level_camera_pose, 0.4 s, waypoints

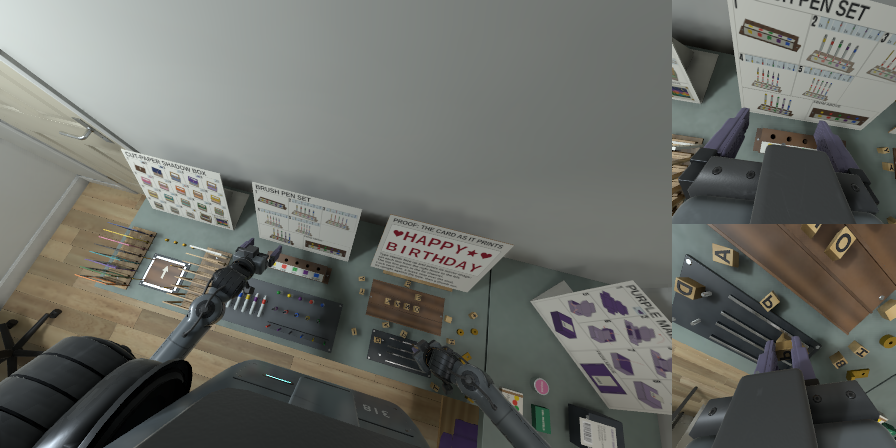R 310 938 -181, 0 100 0, 86 0 52, 23. L -250 777 173, 18 74 65, 96 0 -26, 94. Base. Camera 1006, 0 95 31, 100 0 0
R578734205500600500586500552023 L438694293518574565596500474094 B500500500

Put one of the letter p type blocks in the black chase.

R573735204501600500538500592015 L437694293
